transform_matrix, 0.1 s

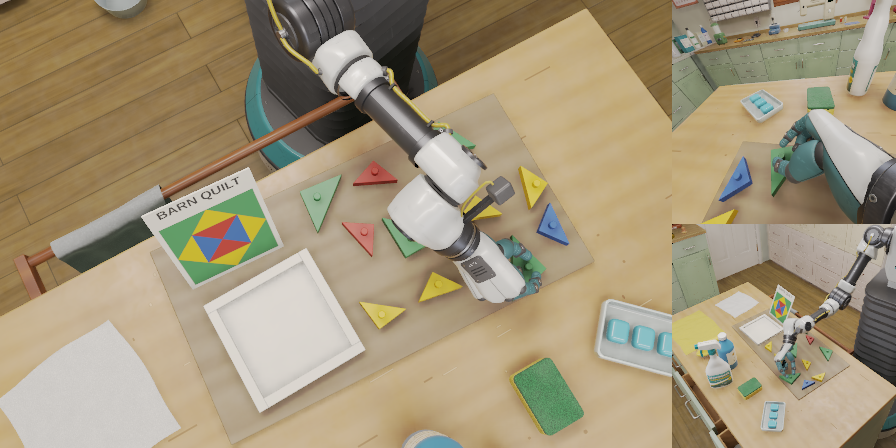R 650 -230 929, 28 65 -71, 92 -40 0, 8, tips 15 31 124, 16 64 125, 6 43 74, -10 40 65, -21 39 59. Base. Camera 585 -558 1850, -19 17 -97, 68 74 0
matrix: 0.281 0.919 0.278 0.650 0.647 -0.395 0.652 -0.230 0.709 -0.004 -0.705 0.929; gripper: 0.008; thumb: 0.015 0.031 0.124; index: 0.016 0.064 0.125; middle: 0.006 0.043 0.074; ring: -0.010 0.040 0.065; little: -0.021 0.039 0.059
base: 0.000 0.000 0.000

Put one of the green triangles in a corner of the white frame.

matrix: 0.281 0.919 0.278 0.650 0.647 -0.395 0.652 -0.230 0.709 -0.004 -0.705 0.924; gripper: 0.014; thumb: 0.015 0.026 0.124; index: 0.015 0.067 0.125; ring: -0.010 0.041 0.066; little: -0.021 0.039 0.060
